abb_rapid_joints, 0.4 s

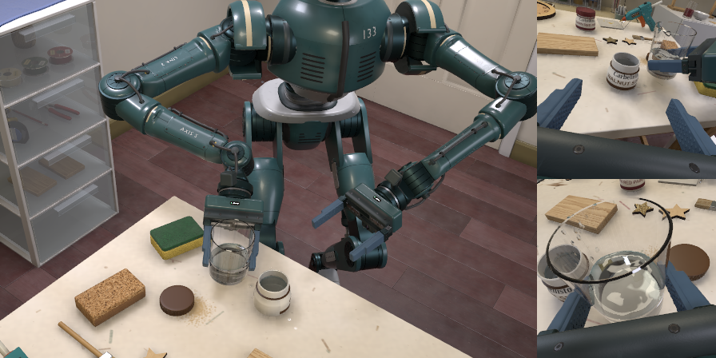R joints 71 63 -85 115 16 -64 -103, 575 -306 60, 86 -17 -48, -15 -99 9, 74. L joints 92 22 -113 91 128 10 145, 560 -102 89, 45 -86 -25, -89 -46 0, 97. Torso joints 236. Camera 1390 -421 893, -77 17 -61, 17 98 6
T_ROB_R: MoveAbsJ [71.3,63.0,-84.9,115.4,16.3,-64.0,-102.6], vmax, fine, tool0;
T_ROB_R: g_MoveTo 74.4;
T_ROB_L: MoveAbsJ [92.1,21.9,-112.9,90.8,127.8,9.5,145.5], vmax, fine, tool0;
T_ROB_L: g_MoveTo 97.2;
Set_torso [236.4];

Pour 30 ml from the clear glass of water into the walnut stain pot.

T_ROB_R: MoveAbsJ [65.3,64.2,-85.0,114.2,5.9,-58.2,-92.8], vmax, fine, tool0;
T_ROB_R: g_MoveTo 64.6;
T_ROB_L: MoveAbsJ [92.2,21.9,-113.0,90.9,127.9,9.6,145.5], vmax, fine, tool0;
